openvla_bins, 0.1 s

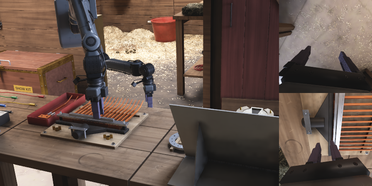R -167 83 1541, 6 93 35, 26 -35 90, 31. L 57 59 2290, 6 93 35, -11 -34 93, 94. Base. Camera 1561, -6 -93 -35

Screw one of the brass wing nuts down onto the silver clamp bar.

136 136 118 128 121 126 85 128 128 128 128 128 128 255 128 128 128
